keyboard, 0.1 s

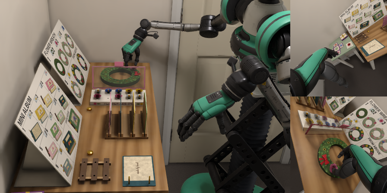R -43 864 1755, 0 100 -1, -75 -1 -66, 26, tips 15 18 124, 15 75 126, 7 43 70, -10 40 61, -22 39 55. L 177 597 816, 0 100 0, 99 0 11, 96, tips 15 12 123, 21 -106 124, 4 -106 125, -13 -107 122, -28 -104 102. Base. Camera 924, 2 52 86, 100 -3 0

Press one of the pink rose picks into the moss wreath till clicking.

R> a2 f3 s2 x1 ring 0 0 2
